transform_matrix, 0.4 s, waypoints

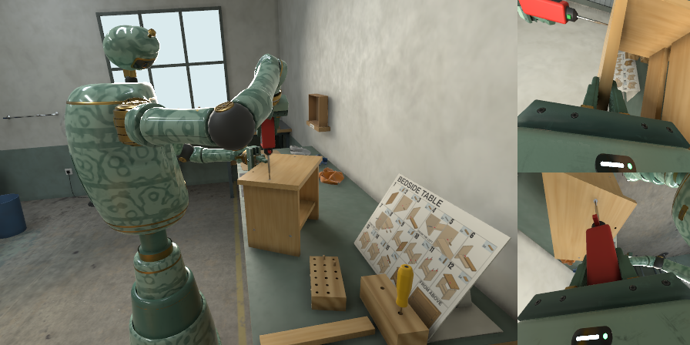R 412 -188 1264, 9 49 -86, -98 20 1, 42. L 472 -3 1091, 18 -98 0, 0 0 -100, 18. Base. Camera 73 -1051 1443, 31 89 -32, 93 -35 -7
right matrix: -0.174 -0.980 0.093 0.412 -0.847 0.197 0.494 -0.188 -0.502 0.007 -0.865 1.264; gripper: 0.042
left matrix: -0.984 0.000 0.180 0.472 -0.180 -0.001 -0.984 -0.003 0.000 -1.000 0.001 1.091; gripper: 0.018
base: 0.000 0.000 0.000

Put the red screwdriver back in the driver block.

right matrix: -0.173 -0.981 0.092 0.412 -0.850 0.196 0.489 -0.188 -0.498 0.006 -0.867 1.271; gripper: 0.031
left matrix: -0.984 0.000 0.178 0.472 -0.178 0.000 -0.984 -0.003 0.000 -1.000 0.000 1.091; gripper: 0.000
